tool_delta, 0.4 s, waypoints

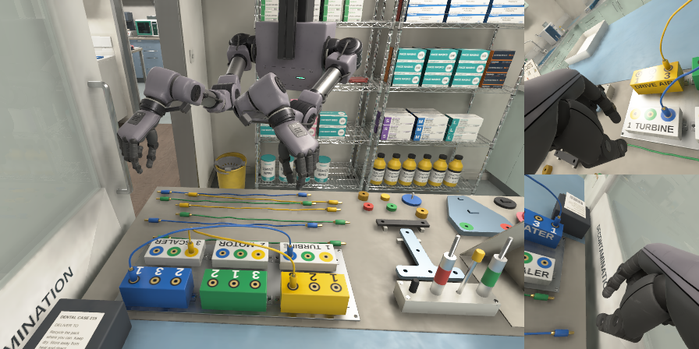R -305 358 693, -6 100 -7, -48 -9 -87, 11, tips 15 28 124, 22 64 126, 5 44 74, -11 40 66, -27 38 60. L 83 358 618, 8 99 -7, -59 11 80, 11, tips 15 -28 124, 22 -64 125, 5 -44 74, -11 -40 66, -27 -38 60. Base. Camera 537, 0 48 88, 100 -1 0

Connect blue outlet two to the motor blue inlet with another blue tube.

R509489614487464476501t500500500i500500500m500500500r500499500l500500499 L435519615516468545501t500500500i500500500m500500500r500500500l500500499 B500500500
